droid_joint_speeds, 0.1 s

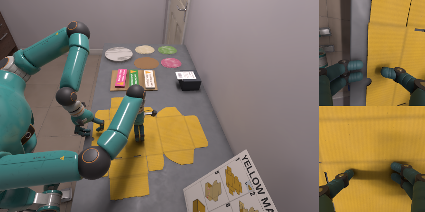R joints 119 39 -71 76 -92 94 -24, 592 -31 819, 4 -1 -100, -6 -100 1, 73, tips 0 -45 145, 12 45 146, -12 46 146. L joints 146 45 -101 130 -93 68 111, 391 9 812, 27 -2 -96, 96 -8 28, 30, tips 0 24 130, 12 -23 130, -12 -23 130. Torso joints 315. Base. Camera 495 -587 1537, 23 68 -69, 97 -25 8

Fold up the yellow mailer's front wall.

[0.00, -0.01, 0.00, -0.03, 0.00, 0.00, -0.02, 0.43, 0.000, 0.000, 0.000, 0.000, 0.000, 0.000, 0.000, 0.000, 0.000, -0.10, -0.03, -0.06, -0.05, -0.12, -0.03, 0.00, 0.77, 0.000, 0.000, 0.000, 0.000, 0.000, 0.000, 0.000, 0.000, 0.000, 0.000, 0.000, 0.000, 0.00]
